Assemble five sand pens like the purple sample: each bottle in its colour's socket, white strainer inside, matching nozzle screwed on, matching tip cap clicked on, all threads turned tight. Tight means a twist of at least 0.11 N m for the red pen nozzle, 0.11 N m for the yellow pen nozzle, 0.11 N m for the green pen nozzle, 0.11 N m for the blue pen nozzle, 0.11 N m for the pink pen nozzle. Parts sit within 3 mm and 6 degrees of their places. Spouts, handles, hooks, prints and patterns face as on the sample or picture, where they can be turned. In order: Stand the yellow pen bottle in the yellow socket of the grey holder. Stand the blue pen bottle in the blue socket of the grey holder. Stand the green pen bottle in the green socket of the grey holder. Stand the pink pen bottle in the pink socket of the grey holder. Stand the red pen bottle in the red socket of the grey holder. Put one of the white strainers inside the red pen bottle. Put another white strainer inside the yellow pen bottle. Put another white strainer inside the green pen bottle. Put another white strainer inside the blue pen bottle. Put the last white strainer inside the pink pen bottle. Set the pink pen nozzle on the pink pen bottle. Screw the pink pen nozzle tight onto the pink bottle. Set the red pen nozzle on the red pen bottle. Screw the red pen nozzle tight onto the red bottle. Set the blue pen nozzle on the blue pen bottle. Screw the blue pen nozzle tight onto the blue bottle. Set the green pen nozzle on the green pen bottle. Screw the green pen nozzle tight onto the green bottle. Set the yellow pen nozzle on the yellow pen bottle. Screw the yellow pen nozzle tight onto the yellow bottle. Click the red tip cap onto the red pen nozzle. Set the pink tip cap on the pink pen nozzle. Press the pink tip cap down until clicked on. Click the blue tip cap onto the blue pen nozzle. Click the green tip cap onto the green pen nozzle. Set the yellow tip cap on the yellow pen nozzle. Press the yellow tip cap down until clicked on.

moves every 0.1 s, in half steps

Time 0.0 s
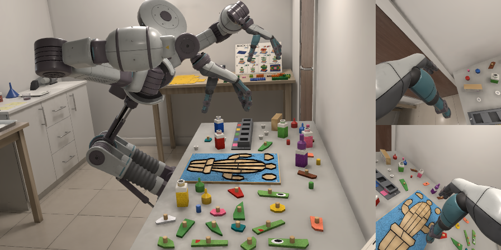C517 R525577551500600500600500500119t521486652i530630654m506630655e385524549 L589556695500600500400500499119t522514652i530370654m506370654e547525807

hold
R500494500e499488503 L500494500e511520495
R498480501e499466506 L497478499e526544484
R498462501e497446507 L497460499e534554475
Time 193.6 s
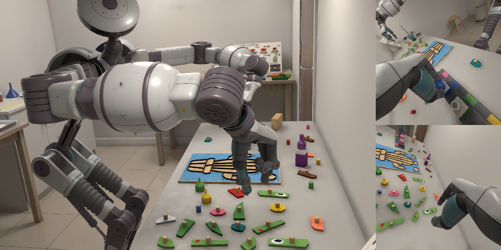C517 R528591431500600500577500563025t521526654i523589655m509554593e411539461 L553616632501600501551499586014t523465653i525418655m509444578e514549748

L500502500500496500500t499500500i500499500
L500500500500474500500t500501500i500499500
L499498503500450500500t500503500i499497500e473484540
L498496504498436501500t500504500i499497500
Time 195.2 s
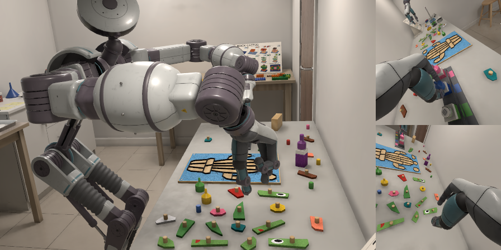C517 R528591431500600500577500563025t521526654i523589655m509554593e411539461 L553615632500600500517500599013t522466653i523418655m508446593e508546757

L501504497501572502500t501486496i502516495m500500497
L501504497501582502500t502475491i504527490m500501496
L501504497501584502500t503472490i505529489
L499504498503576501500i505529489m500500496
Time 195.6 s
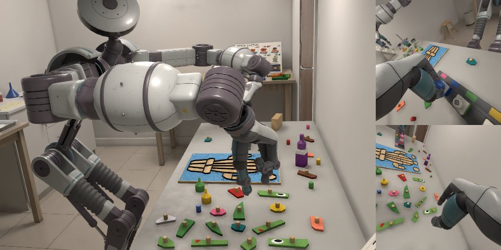C517 R528591431500600500577500563025t521526654i523589655m509554593e411539461 L553616632500600500561500579010t522463652i523420654m508446589e516552746

L499504498503562501500m500500496
L500502500503552501500m500500496
L500504500503548501500m500500496
L500504500503546501500
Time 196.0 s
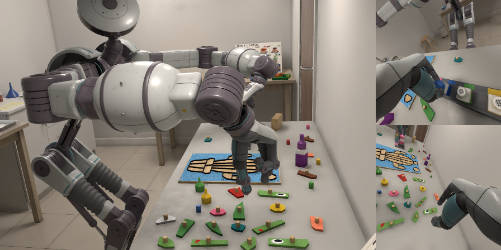C517 R528591431500600500577500563025t521526654i523589655m509554593e411539461 L552616632500600500589500546010t522463653i523421654m509446584e521554735

L500504500502546499500m500500496
L500502500502546499500
L500502500503546501500m500499497
L500502500503546501500
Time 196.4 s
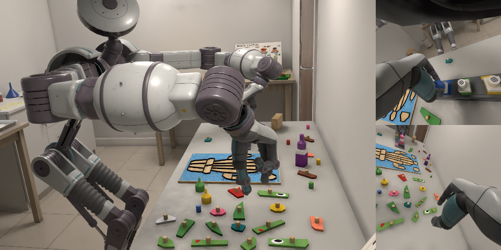C517 R528591431500600500577500563025t521526654i523589655m509554593e411539461 L552616632500600500598500520010t522463653i523421654m509446581e525555727

L500504500502546499500
L500502500502546499500m500499499
L500502500502546499500
L501502502502540499500
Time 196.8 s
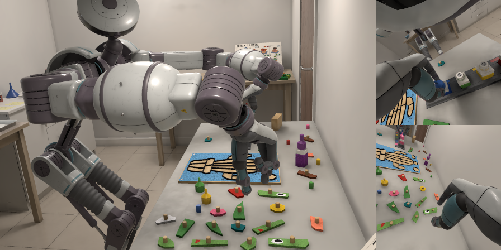C517 R528591431500600500577500563025t521526654i523589655m509554593e411539461 L552616632500600499599500485011t525463653i523420654m509444579e527555720

L501502502502530499500
L501500502500496500500t497473491
L501500502
hold
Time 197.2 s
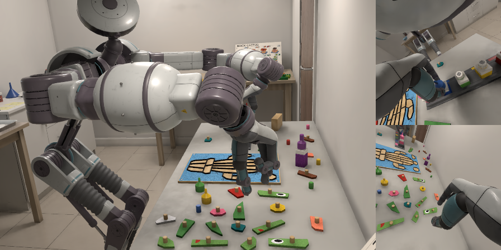C517 R528591431500600500577500563025t521526654i523589655m509554593e411539461 L552616632500600499599500485011t525463653i523420654m509444579e527556720

hold
hold
L500502500500504500500t498478493i504524492e502486496
Lt499491498i502509498e502478499
